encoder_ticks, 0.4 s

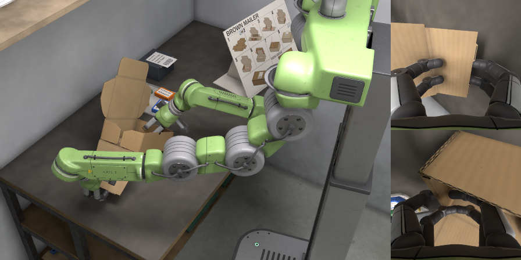R joints -21 -18 49 80 15 -86 -34, 578 -47 62, 63 7 -78, 11 98 18, 8, tips 18 -28 133, 18 -4 126, -18 5 132, -18 -4 132. L joints 18 36 31 25 81 -132 -63, 610 229 64, -7 -57 -82, 12 81 -57, 47, tips 18 33 132, 18 -30 130, -18 -31 130, -18 34 131. Torso joints 686. Base. Camera 11 1127 1202, 24 -71 -66, -95 -32 0
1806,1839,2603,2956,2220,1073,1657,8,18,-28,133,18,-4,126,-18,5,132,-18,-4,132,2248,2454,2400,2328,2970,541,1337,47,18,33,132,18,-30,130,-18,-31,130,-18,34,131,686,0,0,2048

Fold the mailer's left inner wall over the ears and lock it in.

1773,1863,2605,2931,2173,1035,1679,0,19,-8,122,15,-17,119,-18,-21,112,-18,21,112,2206,2357,2550,2330,3030,493,1446,31,18,25,129,18,-22,128,-18,-23,129,-18,23,128,686,0,0,2048
